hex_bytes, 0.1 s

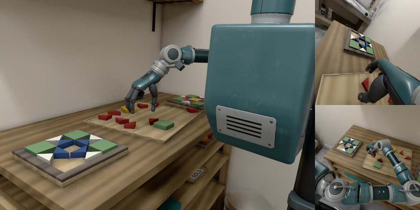R -42 238 829, -3 100 1, -88 -2 -47, 68, tips 15 5 125, 24 88 125, 6 88 125, -10 41 66, -21 39 59. Base. Camera 330, 1 26 97, 100 -5 0

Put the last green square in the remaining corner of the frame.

81E6DB84C7FC80E6A449F800800800800800800800800800800800800800800800800800800
